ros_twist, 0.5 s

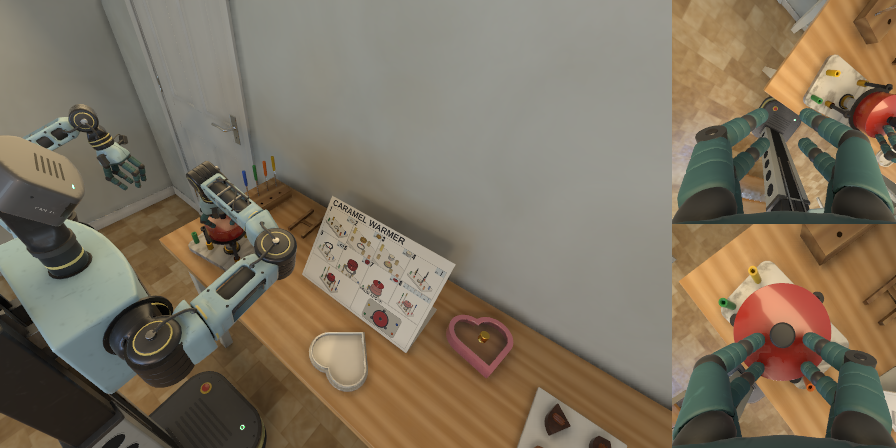R 433 124 188, 21 25 -94, 79 -61 1, 38, tips 19 -27 131, 19 27 131, -19 27 131, -19 -31 131. L 322 419 257, 14 -19 -97, 57 -79 24, 32, tips 19 24 131, 19 -24 131, -19 -24 131, -19 25 131. Base. Camera 49 -607 874, 59 43 -68, 61 -79 4

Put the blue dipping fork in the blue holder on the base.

right_twist: {linear: {x: 0.001, y: -0.025, z: 0.070}, angular: {x: 0.00, y: 0.00, z: 0.00}}
right_gripper: {position: 0.038}
right_thumb: {thumb_x: 0.000, thumb_y: 0.000, thumb_z: 0.000}
right_index: {index_x: 0.000, index_y: 0.000, index_z: 0.000}
right_middle: {middle_x: 0.000, middle_y: 0.000, middle_z: 0.000}
right_ring: {ring_x: 0.000, ring_y: 0.000, ring_z: 0.000}
left_twist: {linear: {x: 0.084, y: -0.038, z: -0.013}, angular: {x: 0.11, y: -0.09, z: -0.08}}
left_gripper: {position: 0.021}
left_thumb: {thumb_x: 0.000, thumb_y: -0.007, thumb_z: -0.001}
left_index: {index_x: 0.000, index_y: 0.011, index_z: -0.002}
left_middle: {middle_x: 0.000, middle_y: 0.010, middle_z: -0.002}
left_ring: {ring_x: 0.000, ring_y: -0.011, ring_z: -0.002}
cmd_vel: {linear: {x: 0.000, y: 0.000}, angular: {z: 0.000}}
